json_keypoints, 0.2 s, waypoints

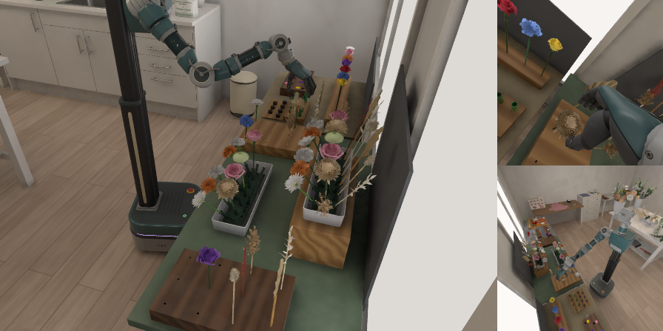R 681 -195 225, -1 3 -100, 97 -25 -2, 72, tips 15 3 125, 21 90 126, 4 90 125, -13 90 122, -28 93 108. Base. Camera 494 -1661 893, -1 81 -59, 100 3 3
{"arm": {"points": [682.5, -198.9, 344.8, 636.8, -183.3, 225.7, 725.9, -206.6, 224.1], "thumb": [14.7, 3.0, 124.7], "index": [21.2, 90.0, 125.7], "middle": [3.8, 90.3, 125.2], "ring": [-12.7, 90.4, 122.0], "little": [-27.6, 92.7, 108.0]}, "base": [0.0, 0.0, 0.000]}

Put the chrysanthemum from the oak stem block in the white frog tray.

{"arm": {"points": [682.3, -199.4, 336.9, 637.2, -183.6, 217.5, 726.4, -207.0, 216.3], "thumb": [14.8, 2.7, 124.6], "index": [21.1, 90.1, 125.7], "middle": [3.9, 89.6, 125.2], "ring": [-12.7, 90.5, 122.0], "little": [-27.4, 92.3, 108.1]}, "base": [0.0, -0.2, 0.000]}
